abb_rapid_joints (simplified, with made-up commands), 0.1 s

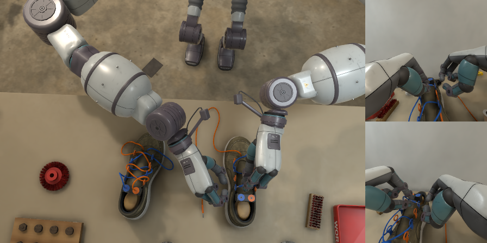R joints 127 35 -90 96 -132 29 -92, 899 98 106, 16 69 -70, 94 11 32, 4, tips 24 41 134, 27 75 135, 9 55 93. L joints 133 53 -96 117 18 -63 105, 879 153 132, 61 -21 -76, -79 -25 -57, 0, tips 21 -47 153, 25 -67 155, 9 -56 79. Torso joints 241. Base. Camera 980 5 1023, -27 -6 -96, -16 99 -1
T_ROB_R: MoveAbsJ [126.5,34.8,-89.8,96.4,-132.1,28.5,-92.2], v10, fine, tool0;
T_ROB_R: g_MoveTo 3.9;
T_ROB_R: Set_thumb [24.2,40.7,133.6];
T_ROB_R: Set_index [26.7,75.3,135.1];
T_ROB_R: Set_middle [8.9,54.7,92.6];
T_ROB_L: MoveAbsJ [133.0,52.7,-95.9,116.9,17.6,-63.2,104.6], v10, fine, tool0;
T_ROB_L: g_MoveTo 0.0;
T_ROB_L: Set_thumb [21.0,-46.7,153.4];
T_ROB_L: Set_index [24.7,-66.5,155.5];
T_ROB_L: Set_middle [8.7,-55.8,79.0];
Set_torso [241.4];
Set_base [0.0,0.0,0.0];

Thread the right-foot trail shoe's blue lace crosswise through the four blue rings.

T_ROB_R: MoveAbsJ [125.9,34.1,-89.6,96.4,-134.4,28.7,-90.2], v50, fine, tool0;
T_ROB_R: g_MoveTo 4.0;
T_ROB_R: Set_thumb [24.5,40.4,133.6];
T_ROB_R: Set_index [26.7,75.4,135.0];
T_ROB_R: Set_middle [8.1,54.8,92.0];
T_ROB_L: MoveAbsJ [132.3,51.6,-96.0,116.5,16.4,-64.0,105.4], v60, fine, tool0;
T_ROB_L: Set_thumb [23.3,-62.7,148.2];
T_ROB_L: Set_index [27.6,-50.7,150.2];
T_ROB_L: Set_middle [8.8,-55.0,79.6];
Set_torso [242.4];
Set_base [0.1,0.0,0.0];
